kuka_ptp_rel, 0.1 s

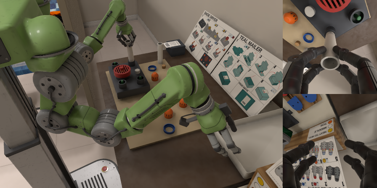R joints 39 -23 85 77 131 132 41, 448 -491 314, 44 -36 -82, 62 78 -1, 60, tips 18 -38 147, 18 38 147, -18 38 147, -18 -38 147. L joints 19 -11 82 53 46 -138 -19, 529 385 236, 24 20 -95, -66 76 0, 11, tips 20 12 146, 18 -15 146, -18 -11 145, -18 12 145. Torso joints 679. Base. Camera 64 -731 839, 33 69 -65, 88 -47 -6

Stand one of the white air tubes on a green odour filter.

R: PTP_REL {A1 -0.06, A2 0.03, A3 -0.01, A4 -0.03, A5 -0.04, A6 -0.01, A7 0.03}
R: GRIP(60.2)
L: PTP_REL {A1 0.22, A2 0.85, A3 -0.04, A4 -1.29, A5 0.69, A6 -0.39, A7 0.28}
L: GRIP(0.4)
